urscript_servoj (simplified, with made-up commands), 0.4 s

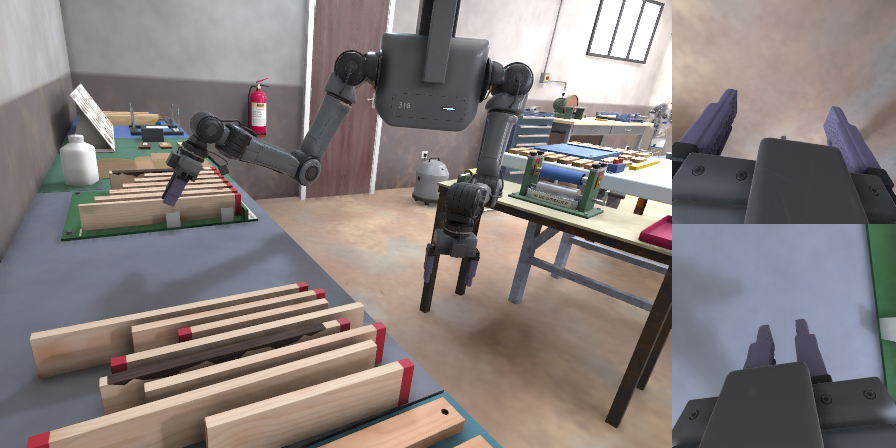R joints 8 19 38 99 11 -90 8, 417 -677 155, 25 -42 -87, -85 -53 1, 25. L joints 11 -6 -23 91 -3 -104 27, 460 53 26, 0 0 -100, 0 -100 0, 94. Torso joints 541. Base. Camera 1372 -202 489, -93 -4 -35, -7 99 7
right: servoj([0.1452, 0.3388, 0.6690, 1.7330, 0.1957, -1.5745, 0.1383])
right: rq_move(186)
left: servoj([0.1968, -0.0990, -0.4037, 1.5959, -0.0530, -1.8157, 0.4661])
left: rq_move(0)
set_torso([0.541])
set_base([0.000, 0.000, 0.0000])

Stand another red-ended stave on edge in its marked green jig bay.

right: servoj([0.2757, 0.4236, 0.3719, 1.5735, 0.2627, -1.5599, 0.3189])
left: servoj([0.1974, -0.0995, -0.4027, 1.5953, -0.0530, -1.8157, 0.4654])
set_base([0.000, 0.000, -0.0003])
